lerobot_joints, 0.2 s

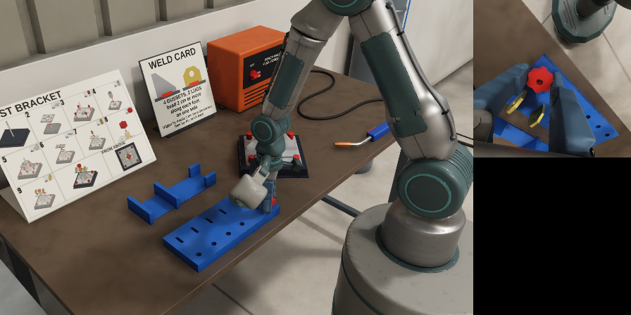R joints -26 28 134 0 17 -21, 373 166 859, 0 0 -100, -73 68 0, 40. Torso joints 187. Base. Camera -409 708 1640, 72 -42 -55, -49 -87 1
{"j1.pos": -25.8, "j2.pos": 28.0, "j3.pos": 134.2, "j4.pos": 0.0, "j5.pos": 17.5, "j6.pos": -21.5, "grip.pos": 44, "t1.pos": 187.3, "forward.pos": 0.0, "left.pos": 0.0, "turn_left.pos": 0.0}

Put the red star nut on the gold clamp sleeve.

{"j1.pos": -25.7, "j2.pos": 26.8, "j3.pos": 134.1, "j4.pos": 0.1, "j5.pos": 18.8, "j6.pos": -21.9, "grip.pos": 33, "t1.pos": 187.3, "forward.pos": 0.2, "left.pos": -0.1, "turn_left.pos": 0.0}
